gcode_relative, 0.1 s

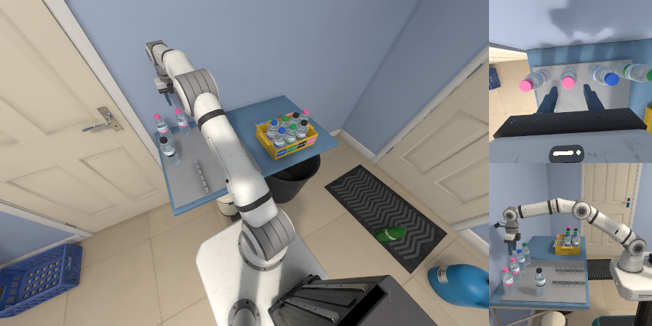R 795 37 229, 14 -1 -99, -6 -100 0, 50. Base. Camera -11 113 692, 52 -30 -80, -50 -86 0

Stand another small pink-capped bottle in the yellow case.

G91 G1 X0.3 Y1.0 Z-4.2
